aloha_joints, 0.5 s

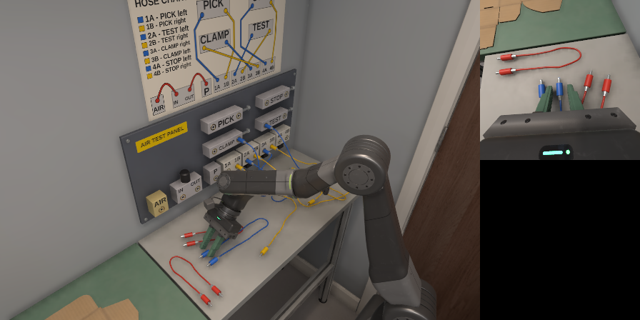R joints -18 34 76 41 61 -85, 568 249 21, 5 62 -79, 100 -7 0, 28. Torso joints 219. Base. Camera 33 640 804, 58 -58 -57, -70 -71 0
[-0.319, 0.588, 1.321, 0.711, 1.061, -1.484, 0.26, 0.219, 0.000, 0.000, 0.000]

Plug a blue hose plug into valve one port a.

[-0.318, 0.596, 1.329, 0.716, 1.051, -1.495, 0.00, 0.219, 0.000, 0.000, 0.000]
